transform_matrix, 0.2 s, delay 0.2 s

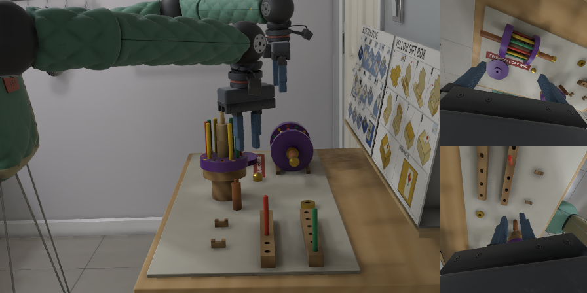R 736 -384 193, 0 0 -100, -93 -35 0, 25. L 864 57 242, 0 0 -100, 0 -100 0, 110. Camera 646 -1591 509, 3 97 -26, 100 -4 -5
right matrix: 0.355 -0.935 -0.003 0.736 -0.935 -0.355 0.001 -0.384 -0.002 0.003 -1.000 0.193; gripper: 0.025
left matrix: 1.000 0.000 -0.001 0.864 0.000 -1.000 0.002 0.057 -0.001 -0.002 -1.000 0.242; gripper: 0.110

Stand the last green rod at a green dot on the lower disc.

right matrix: 0.451 -0.892 -0.001 0.780 -0.892 -0.451 -0.001 -0.474 0.001 0.001 -1.000 0.169
left matrix: 1.000 -0.001 -0.002 0.864 -0.001 -1.000 0.001 0.056 -0.002 -0.001 -1.000 0.242
